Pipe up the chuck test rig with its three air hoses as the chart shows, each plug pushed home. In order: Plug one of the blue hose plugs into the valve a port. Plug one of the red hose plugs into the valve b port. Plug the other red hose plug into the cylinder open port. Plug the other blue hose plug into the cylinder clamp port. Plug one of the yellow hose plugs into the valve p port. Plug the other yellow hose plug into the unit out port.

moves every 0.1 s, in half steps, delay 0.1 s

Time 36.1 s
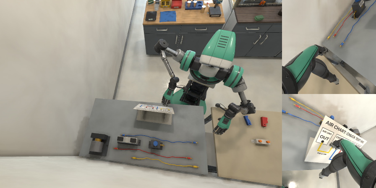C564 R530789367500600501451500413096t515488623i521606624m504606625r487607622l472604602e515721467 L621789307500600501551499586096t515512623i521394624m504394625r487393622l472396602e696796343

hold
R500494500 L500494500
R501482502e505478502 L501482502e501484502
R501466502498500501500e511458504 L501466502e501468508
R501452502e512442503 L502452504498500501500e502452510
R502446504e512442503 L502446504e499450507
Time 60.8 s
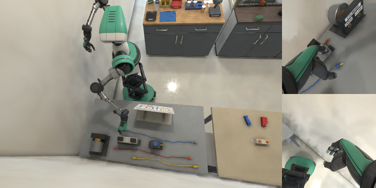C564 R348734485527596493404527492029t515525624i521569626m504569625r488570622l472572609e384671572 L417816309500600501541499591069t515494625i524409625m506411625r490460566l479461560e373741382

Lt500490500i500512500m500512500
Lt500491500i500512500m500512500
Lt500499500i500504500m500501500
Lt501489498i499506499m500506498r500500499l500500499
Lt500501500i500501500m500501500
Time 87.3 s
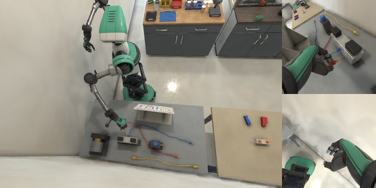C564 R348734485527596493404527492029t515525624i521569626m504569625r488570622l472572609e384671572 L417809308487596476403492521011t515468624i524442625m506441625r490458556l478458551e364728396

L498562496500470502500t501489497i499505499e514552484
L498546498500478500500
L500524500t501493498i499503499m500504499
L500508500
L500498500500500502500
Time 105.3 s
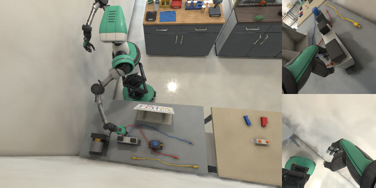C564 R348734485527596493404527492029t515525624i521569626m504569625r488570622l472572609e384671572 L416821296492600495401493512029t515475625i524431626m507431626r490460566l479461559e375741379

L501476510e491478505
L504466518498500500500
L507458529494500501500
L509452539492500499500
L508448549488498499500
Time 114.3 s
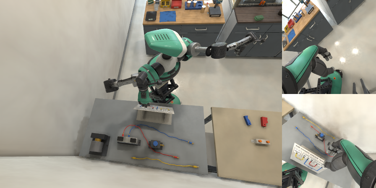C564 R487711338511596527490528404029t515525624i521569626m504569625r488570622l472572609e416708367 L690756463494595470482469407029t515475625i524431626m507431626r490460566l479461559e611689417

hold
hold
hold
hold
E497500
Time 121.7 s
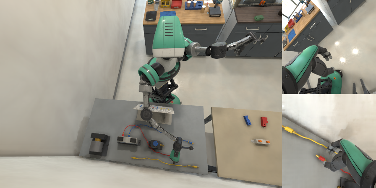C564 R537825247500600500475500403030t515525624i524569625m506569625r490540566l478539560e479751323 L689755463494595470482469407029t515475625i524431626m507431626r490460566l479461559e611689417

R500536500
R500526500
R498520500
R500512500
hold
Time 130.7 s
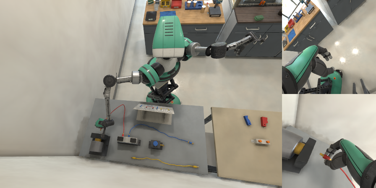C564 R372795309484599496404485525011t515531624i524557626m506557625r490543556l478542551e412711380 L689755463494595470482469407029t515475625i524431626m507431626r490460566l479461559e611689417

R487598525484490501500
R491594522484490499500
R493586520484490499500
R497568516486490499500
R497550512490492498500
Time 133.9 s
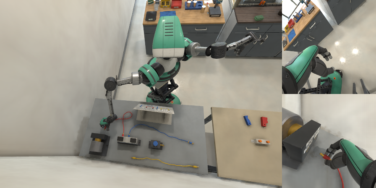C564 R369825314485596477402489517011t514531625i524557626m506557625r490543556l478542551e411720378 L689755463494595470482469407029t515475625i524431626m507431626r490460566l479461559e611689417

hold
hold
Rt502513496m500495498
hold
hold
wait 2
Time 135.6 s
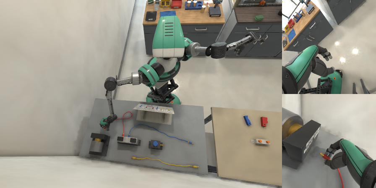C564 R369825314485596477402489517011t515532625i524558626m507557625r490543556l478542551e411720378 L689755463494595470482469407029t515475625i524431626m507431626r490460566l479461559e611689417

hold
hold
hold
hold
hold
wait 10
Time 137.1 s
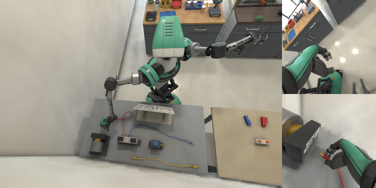C564 R369825314485596477402489517011t515532625i524558626m507557625r490543556l478542551e411720378 L689755463494595470482469407029t515475625i524431626m507431626r490460566l479461559e611689417

hold
hold
hold
hold
hold
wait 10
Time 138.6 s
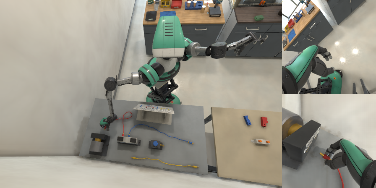C564 R369825314485596477402489517011t515532625i524558626m507557625r490543556l478542551e411720378 L689755463494595470482469407029t515475625i524431626m507431626r490460566l479461559e611689417

hold
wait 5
Rt500513496m499496498
hold
hold
hold
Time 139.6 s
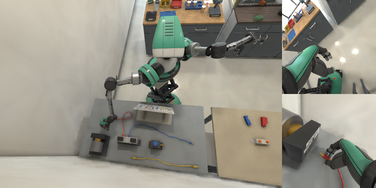C564 R369825314485596477402489517011t515532625i524558626m506558625r490543556l478542551e411720378 L689755463494595470482469407029t515475625i524431626m507431626r490460566l479461559e611689417

hold
hold
hold
hold
hold
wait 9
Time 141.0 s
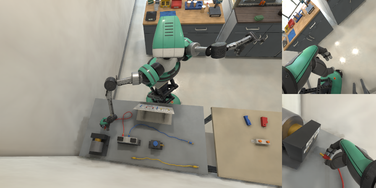C564 R369825314485596477402489517011t515532625i524558626m506558625r490543556l478542551e411720378 L689755463494595470482469407029t515475625i524431626m507431626r490460566l479461559e611689417

hold
hold
hold
hold
Rt501512496i498492497
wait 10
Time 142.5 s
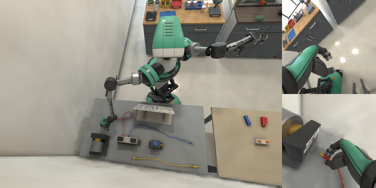C564 R369825314485596477402489517011t514532624i524558625m506557625r490543556l478542551e411720378 L689755463494595470482469407029t515475625i524431626m507431626r490460566l479461559e611689417

hold
hold
hold
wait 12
R500498494502498500500
R499496488506496498500
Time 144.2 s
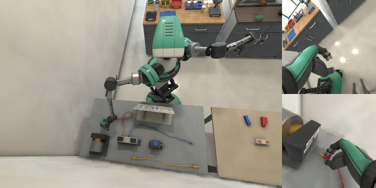C564 R369825314486596477402489517011t515532624i524558625m506558625r490543556l478542551e411720378 L689755463494595470482469407029t515475625i524431626m507431626r490460566l479461559e611689417

R499492480514494497500
R501490474518492497500
R501488470520492499500
R499488470520492499500
R499492474514494499500
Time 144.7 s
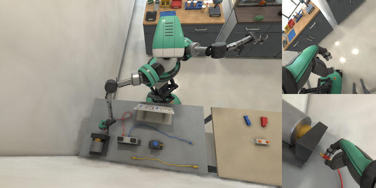C564 R369822309489599490401490510011t515532624i524557625m506558625r490543556l478542551e412720373 L689755463494595470482469407029t515475625i524431626m507431626r490460566l479461559e611689417

R499496478508496500500
R499498482
R497498486
R497498488
R498498490
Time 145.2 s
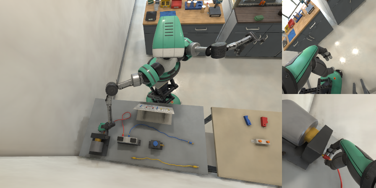C564 R368822304489599495401490507011t514532624i524557625m506558625r490543556l478542551e413721368 L689755463494595470482469407029t515475625i524431626m507431626r490460566l479461559e611689417

R500500492
R500500494
R500500494
hold
hold
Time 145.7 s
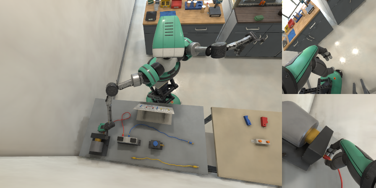C564 R368822303489599495401489507011t513531624i523557625m506558625r490543556l478542551e414722367 L689755463494595470482469407029t515475625i524431626m507431626r490460566l479461559e611689417

R500498496
R498498496
hold
hold
hold
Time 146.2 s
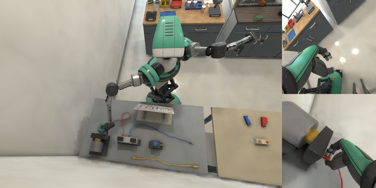C564 R367822303489599495401489507011t513531624i523557625m506558625r490543556l478542551e414722367 L689755463494595470482469407029t515475625i524431626m507431626r490460566l479461559e611689417

hold
Rt504513497i499494498
hold
hold
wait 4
R502498498t505513496
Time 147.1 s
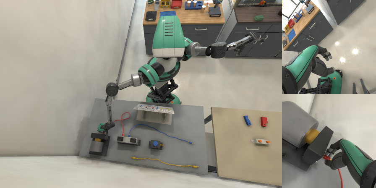C564 R367822303489599495401489507011t513531624i523557625m506558625r490543556l478542551e414722367 L689755463494595470482469407029t515475625i524431626m507431626r490460566l479461559e611689417

R502500504
R503500512498500500500
R505502522496500500500
R503504530490504500500
R502508536484508501500
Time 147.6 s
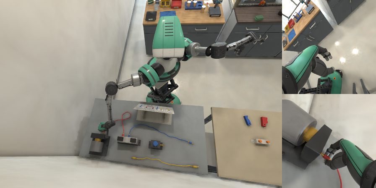C564 R368822305489599494401489507011t516532624i524558626m506557625r490543556l478542551e413720369 L689755463494595470482469406029t515475625i524431626m507431626r490460566l479461559e611689417

R502510538480508501500e490498537
R502512536480508503500t501512497i499492497m500496499
R501510528484508501500
R503506518488506501500
hold
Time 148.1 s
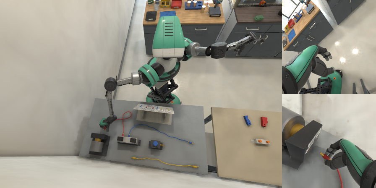C564 R368824314486597478402490516011t516531625i524558625m506557626r490543556l478542551e411719377 L689755463494595470482469407029t515475625i524431626m507431626r490460566l479461559e611689417

R500500504
Rt500513496
hold
hold
R500498496504498500500
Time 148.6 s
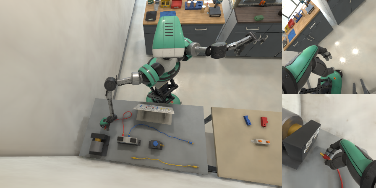C564 R369824314486596477402490517011t515532624i524558625m506557626r490543556l478542551e411719378 L689755463494595470482469407029t515475625i524431626m507431626r490460566l479461559e611689417

R500496490508496500500
R499492484516492497500
R499490478522490497500
R501488476524488497500
R501490476524488497500
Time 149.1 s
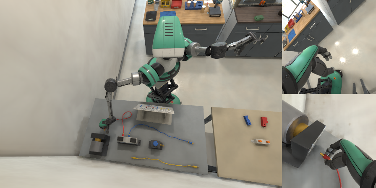C564 R369823311489599489401490510011t515532624i524558625m506557626r490543556l478542551e412719375 L689755463494595470482469407029t515475625i524431626m507431626r490460566l479461559e611689417

R499492482520492499500
R499494488514494499500
R500496496
hold
hold
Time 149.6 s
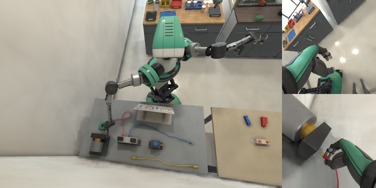C564 R369822308490600501401490503011t515532624i524558625m506557626r490543556l478542551e413719370 L689755463494595470482469407029t515475625i524431626m507431626r490460566l479461559e611689417

hold
hold
hold
hold
hold
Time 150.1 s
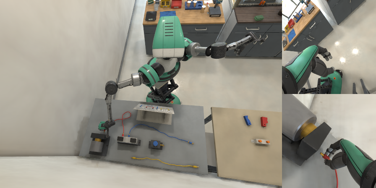C564 R369822308490600501401490503010t515532624i524558625m506557626r490543556l478542551e413719370 L689755463494595470482469407029t515475625i524431626m507431626r490460566l479461559e611689417

hold
hold
hold
hold
hold
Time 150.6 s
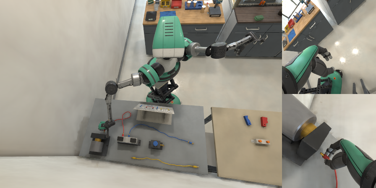C564 R369822308490600501401490503010t515533624i524558625m506557626r490543556l478542551e413719370 L689755463494595470482469407029t515475625i524431626m507431626r490460566l479461559e611689417

hold
hold
Rt500507498m500497498
Rt500502500i500499500m500498499
Rt500492503i501505502m500502501r500499502l500499502
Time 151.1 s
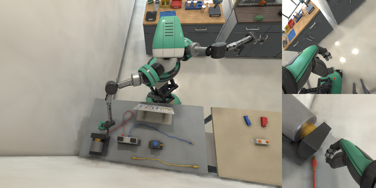C564 R369822308490600501401490503000t515542622i523552623m506553624r490543556l478542551e413719370 L689755463494595470482469407029t515475625i524431626m507431626r490460566l479461559e611689417

Rt500497503i501500502m500498502r500497510l501497509
Rt500499502
R500498500500502500500t500496500i500506500m500507500
R504496500500512498500t500490500i500513500m500514500
R508494498498524496500t500485500i500517500m500518500
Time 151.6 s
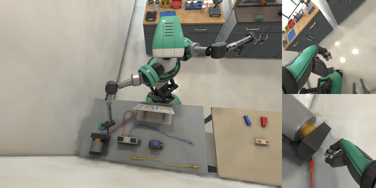C564 R369821308490600501401490504004t515537624i524556625m506555625r490540566l479538560e413719370 L689755463494595470482469407029t515475625i524431626m507431626r490460566l479461559e611689417

R510494498498532496500
R510496498498536496500
R510496496498536496500t500498500
R510496496498536496500
R510498496496538496500
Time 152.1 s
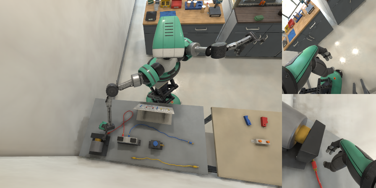C564 R371820308494600501406495534032t515523624i524570625m506570625r490540566l479539560e414722366 L689755463494595470482469407029t515475625i524431626m507431626r490460566l479461559e611689417

R510500496496538496500
R510502494496538496500
R510504492496536496500
R511508487496536496500
R513514485496536496500
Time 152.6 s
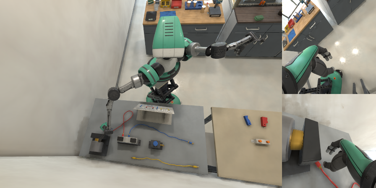C564 R374821306498600498423500564032t515523624i524570625m506571625r490540566l479539560e417725359 L689755463494595470482469407029t515475625i524431626m507431626r490460566l479461559e611689417

R517524477496532498500
R517532471498524500500
R511536477498512500500
R502536492
R498530500
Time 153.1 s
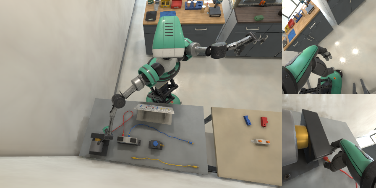C564 R378829300499600496438502579032t515523624i524570625m506571625r490540566l479539560e426732346 L689755463494595470482469407029t515475625i524431626m507431626r490460566l479461559e611689417

R498522502
hold
R500502500
hold
hold
